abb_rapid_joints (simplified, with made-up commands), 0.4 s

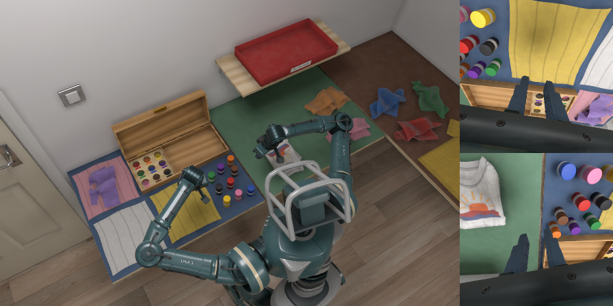R joints 103 48 -81 122 93 -95 67, 409 -160 200, 26 3 -97, -12 99 0, 24. L joints 103 49 -83 115 93 -93 53, 441 172 198, 24 -6 -97, 24 97 0, 24. Torso joints 261. Base. Camera -195 491 1570, 42 -34 -84, -60 -80 2
T_ROB_R: MoveAbsJ [102.7,48.1,-81.0,121.8,93.1,-95.3,67.2], v10, fine, tool0;
T_ROB_R: g_MoveTo 24.4;
T_ROB_L: MoveAbsJ [102.6,48.7,-82.9,115.0,92.8,-92.8,52.9], v10, fine, tool0;
T_ROB_L: g_MoveTo 24.4;
Set_torso [261.0];
Set_base [0.0,0.0,0.0];

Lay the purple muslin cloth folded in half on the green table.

T_ROB_R: MoveAbsJ [102.8,48.1,-81.0,121.9,93.1,-95.3,67.3], v200, fine, tool0;
T_ROB_L: MoveAbsJ [102.6,48.8,-82.9,115.1,92.8,-92.8,52.9], v200, fine, tool0;
Set_base [10.0,70.5,-1.4];
